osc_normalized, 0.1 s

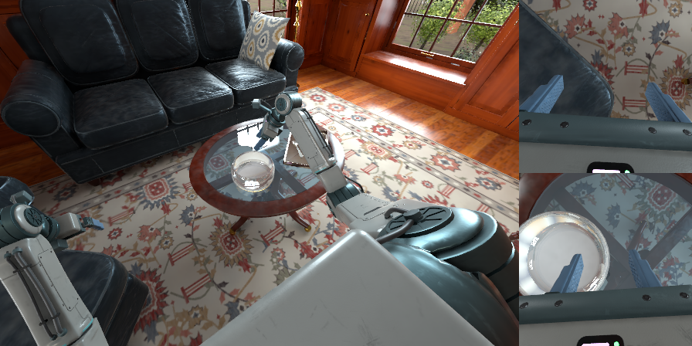R 665 -402 558, 41 30 -86, 75 -65 13, 60. L 620 240 522, 42 0 -91, 0 -100 0, 110. Camera 121 -46 1047, 58 -39 -72, -55 -83 0

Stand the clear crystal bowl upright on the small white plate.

[-0.092, 0.005, 0.090, -0.005, -0.045, -0.001, -0.46, 0.000, 0.000, 0.000, 0.000, 0.000, 0.000, -1.00]
